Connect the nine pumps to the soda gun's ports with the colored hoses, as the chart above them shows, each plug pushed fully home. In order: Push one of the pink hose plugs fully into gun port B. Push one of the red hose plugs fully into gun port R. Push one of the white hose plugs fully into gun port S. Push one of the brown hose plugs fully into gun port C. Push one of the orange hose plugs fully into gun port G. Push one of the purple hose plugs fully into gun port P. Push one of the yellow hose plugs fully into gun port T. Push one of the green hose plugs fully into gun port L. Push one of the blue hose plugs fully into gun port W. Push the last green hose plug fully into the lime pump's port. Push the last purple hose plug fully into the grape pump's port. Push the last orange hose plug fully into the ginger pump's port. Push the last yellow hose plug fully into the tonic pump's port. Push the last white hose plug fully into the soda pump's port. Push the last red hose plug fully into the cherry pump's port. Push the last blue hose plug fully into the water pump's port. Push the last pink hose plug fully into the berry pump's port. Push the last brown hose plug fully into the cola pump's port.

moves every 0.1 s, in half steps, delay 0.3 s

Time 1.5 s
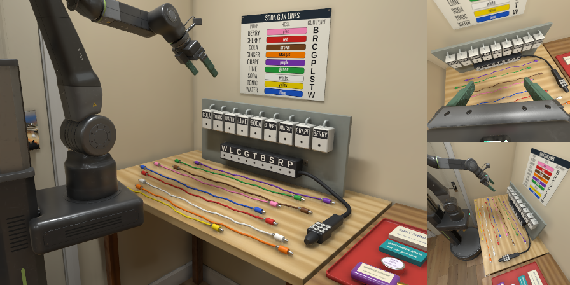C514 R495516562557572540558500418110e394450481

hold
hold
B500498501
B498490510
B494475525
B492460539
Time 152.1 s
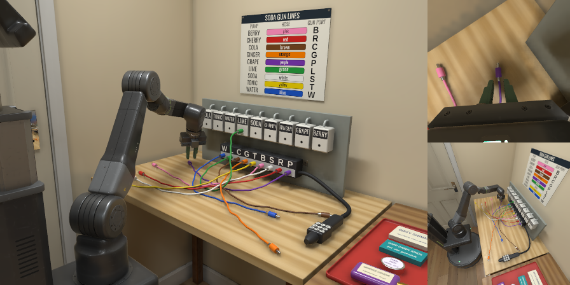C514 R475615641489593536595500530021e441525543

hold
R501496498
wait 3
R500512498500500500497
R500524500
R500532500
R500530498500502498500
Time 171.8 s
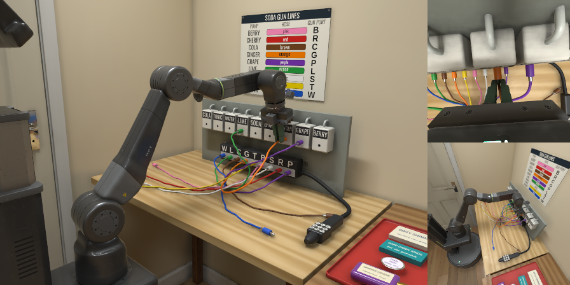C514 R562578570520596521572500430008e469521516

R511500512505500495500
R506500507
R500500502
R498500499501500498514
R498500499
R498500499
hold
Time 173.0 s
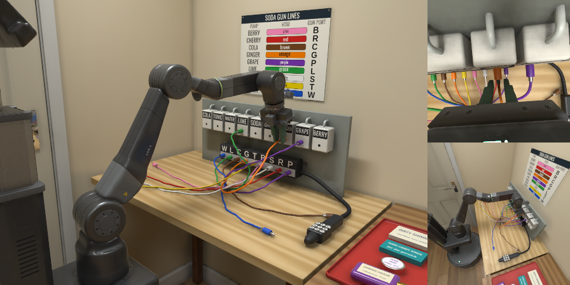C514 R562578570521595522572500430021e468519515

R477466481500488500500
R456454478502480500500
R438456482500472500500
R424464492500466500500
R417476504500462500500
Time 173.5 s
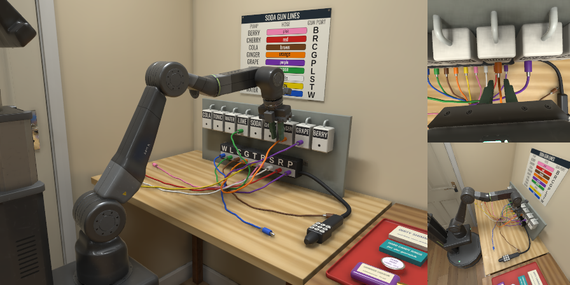C514 R558573567519595524578500437021e463515511

R412482509500462500500
R410484510500462502500
R410488510500464502500
R410492510500464500500
R406498511500462500500
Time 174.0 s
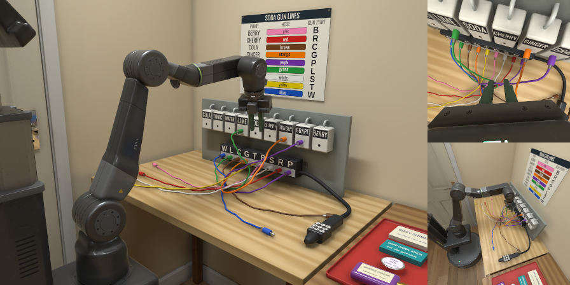C514 R535566568510595529594500467021e449508504

R404508511500462502500
R400520512500464502500
R398530511500466500500
R397538509500466500500
R397542509500466500500
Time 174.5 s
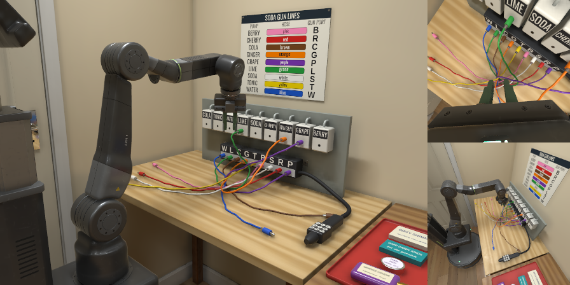C514 R510568571500595531600500500021e437504497

R400544510500466502500
R400544510500466502500
R400544510500468500500
R398542511500468500500
R399542508500466502500
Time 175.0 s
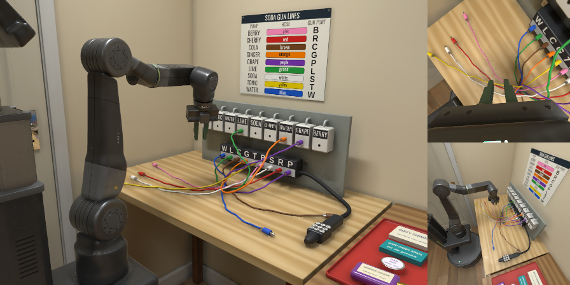C514 R483579575490595529595500532021e428502491

R399544508500466502500
R399544508500466500500
R400544510500468500500
R401544510500468502500
R401544508500466502500
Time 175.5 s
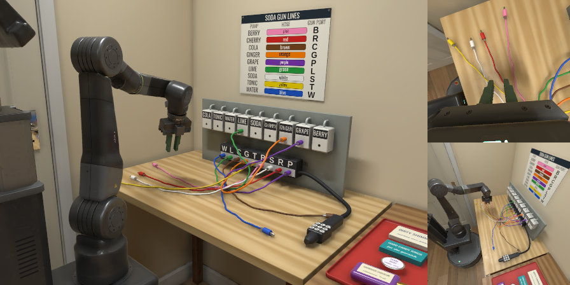C514 R455591578482595524580500560021e423502488

R399542508500466502500
R399542508500468502500
R401544508500468500500
R403544509500468500500
R414538509500470502500
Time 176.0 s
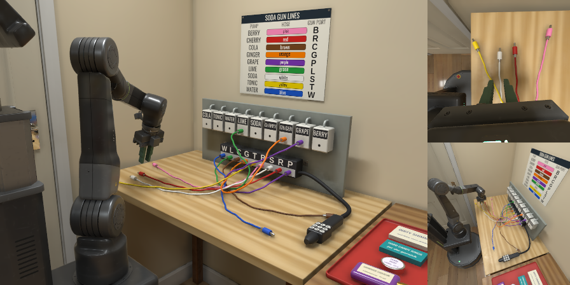C514 R428604581475595517558501581021e421502492

R425532506500474502500
R443524504502480501500
R460518504500486502500
R480508501
R494502499500498500500
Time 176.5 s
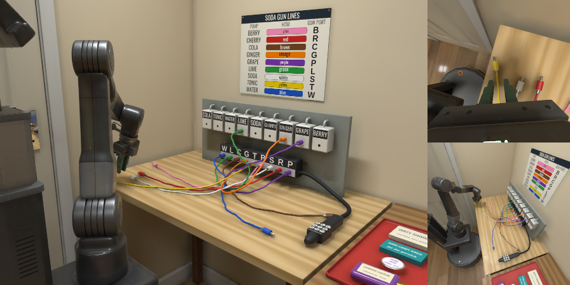C514 R406613583471595511535500594021e417503501

hold
hold
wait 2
R506500499
hold
hold
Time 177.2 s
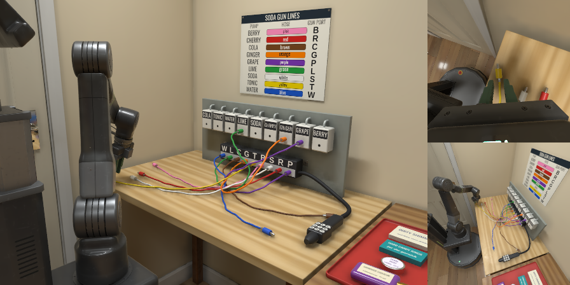C514 R403615584471595510533500595021e416504503

hold
R501512498500500500497
R501526498502500500500
R502532500
R502532500
R502528500
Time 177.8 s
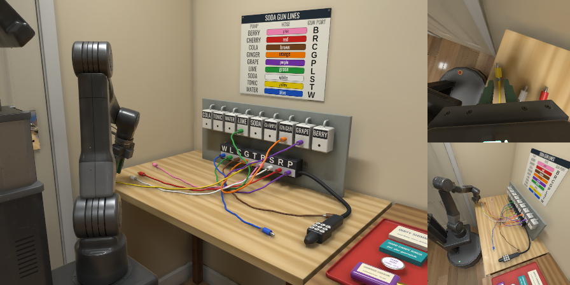C514 R404617583471595510533500595021e416504504

R501520498
hold
R501502498
R502500500500500500481
hold
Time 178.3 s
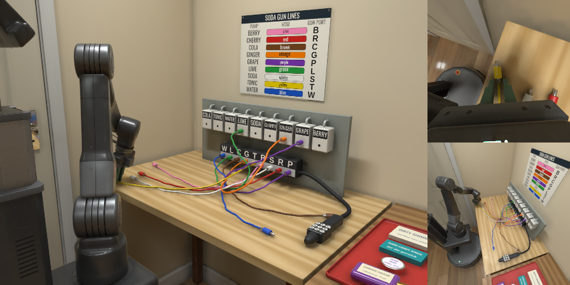C514 R404624583471595510533500595018e416505509

R500498500
hold
hold
hold
R501480498500506500500
R504460501500514500500
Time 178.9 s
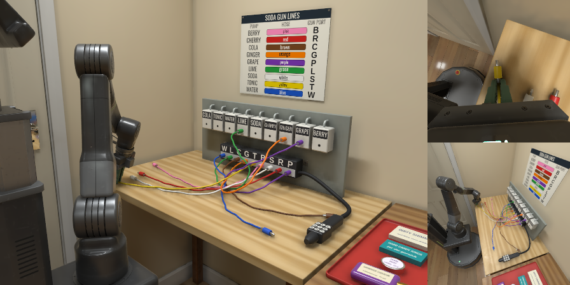C514 R404624584471595510533500595008e416505509

R516450506500524500500
R532450515500532500500
R546458520500534500500
R551466525500536500500
R556472528500536500500
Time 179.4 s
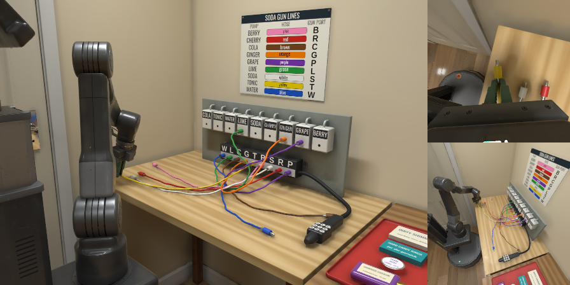C514 R408615585473595515548500588008e417504502

R558472527500536500500
R556472526502536500500
R556472526502536500500
R558472525500536500500
R558474525500536500500
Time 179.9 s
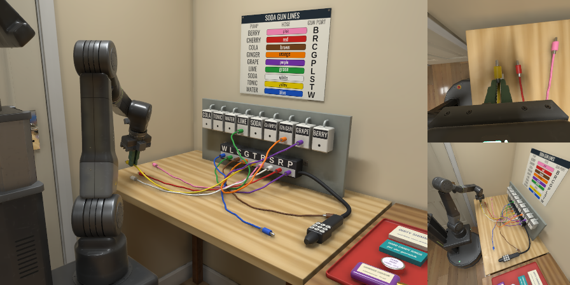C514 R422607592479595523574500567008e420503500

R556472526500536500500
R558472525500538498500
R558472525500536498500
R558472525500536500500
R557472523500536500500
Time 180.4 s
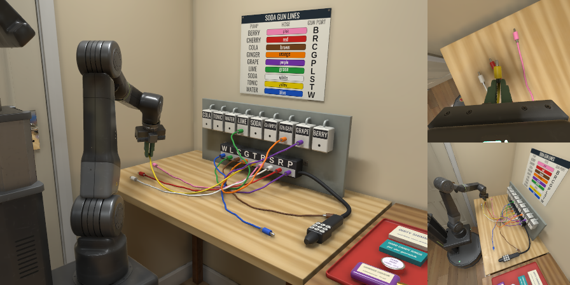C514 R438599599488595529593500538008e422504502

R557472523502536500500
R555472524502536500500
R558472525500536500500
R557472523500536500500
R557472523500536500500
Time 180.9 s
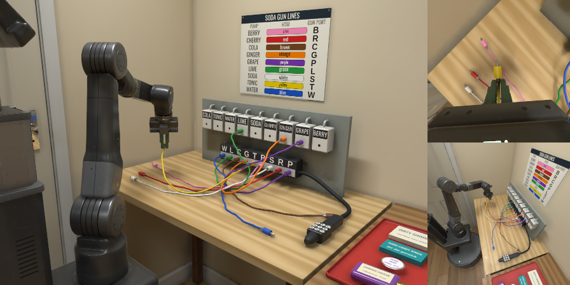C514 R453592606498595531600500504008e425505506

R557472523500536498500
R557472523500536498500
R557472521500536500500
R557472523502536500500
R560474525502536500500
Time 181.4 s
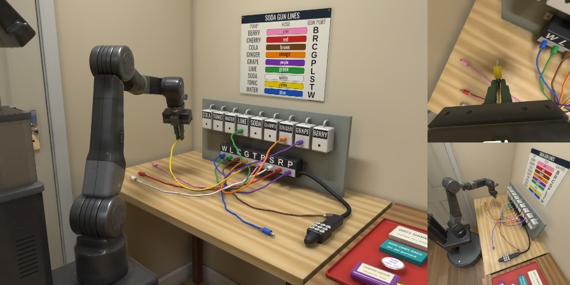C514 R469585613509595529596500471008e428507513

R560476525500536500500
R562484528500534500500
R561490530500532498500
R549494525500524498500
R533496517502516500500
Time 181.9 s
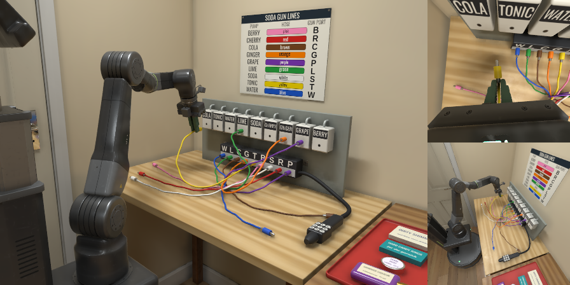C514 R485578620518595525581501441008e433512523

R516498506
R504498501
R500498498500500500500
R500498498
hold
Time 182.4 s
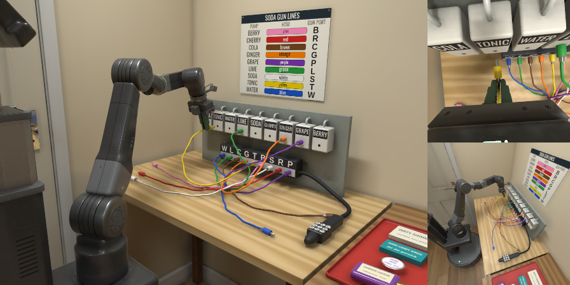C514 R493578624521595523572501431008e437515529

hold
hold
R499498496
R497498497
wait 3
R510498508
R519498518
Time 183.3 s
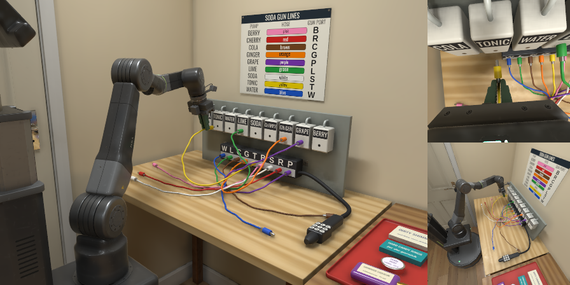C514 R493578624521595523572500431008e437515530

R519500520498500500500
R516498515
R514496513
R514496513501500498500
R516498515
R519500518503500497500
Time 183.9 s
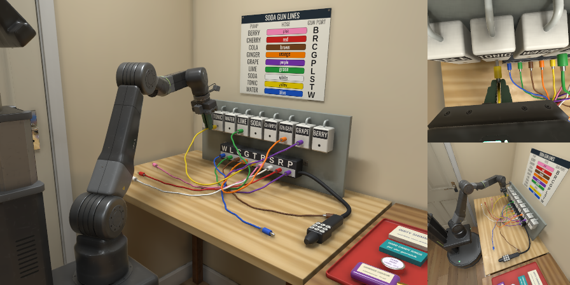C514 R497578628521595522572500431008e440519536

R524500523505500497500
R525500525
R522500521507500494500
R522500521509500494500
hold
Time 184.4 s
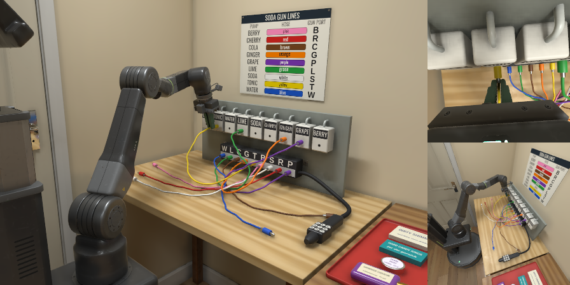C514 R499578630520596520572499431008e442523539

hold
R514500513507500494500
R507500504
R502500500505500497500
R499500496504500499514
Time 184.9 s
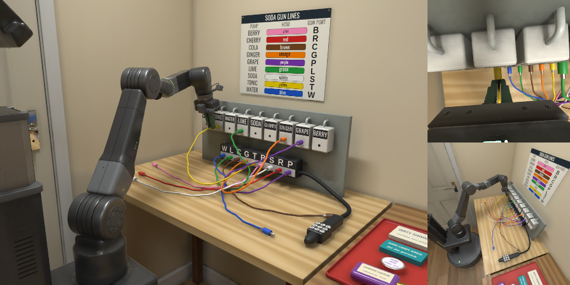C514 R499578631520596520572500431008e442523539

hold
hold
hold
hold
hold
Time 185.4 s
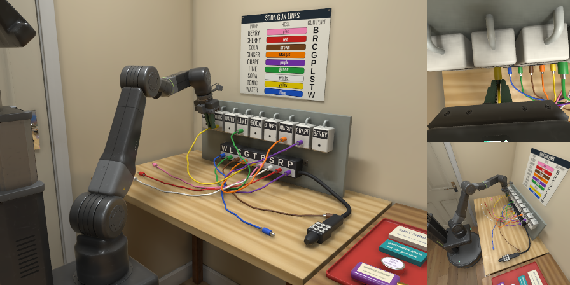C514 R499578631521595522572500431018e441521537

hold
hold
R497496497
hold
hold
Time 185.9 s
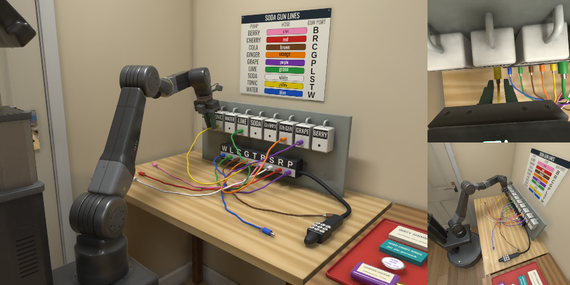C514 R499578631521595522572500431022e441521537

hold
R491482488500492500500
R478466479500484500500
R463452468500476500500
R452452462500468500500
R445458462500464500500
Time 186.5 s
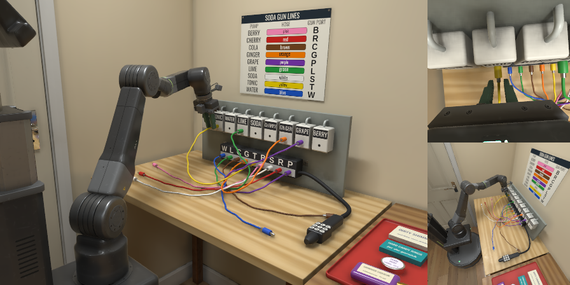C514 R498576629520595523575500434022e440518534

R442472467500462500500
R439494468500462500500
R436510466500462500500
R436526464500462500500
R434540465498462500500
